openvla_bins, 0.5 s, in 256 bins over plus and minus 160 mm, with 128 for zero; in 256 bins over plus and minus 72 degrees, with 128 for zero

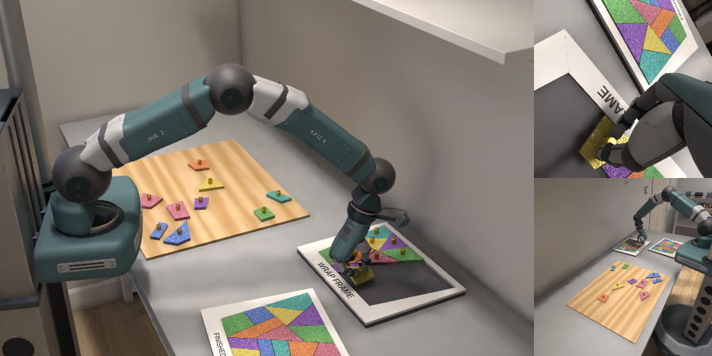R 192 205 1625, 26 69 67, -84 51 -20, 5, tips 20 23 125, 19 45 117, 5 40 64. Base. Camera 985, -4 -89 -46

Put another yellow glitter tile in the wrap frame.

128 135 133 128 127 128 2 128 129 128 128 128 128 128 128 128 128 128 128
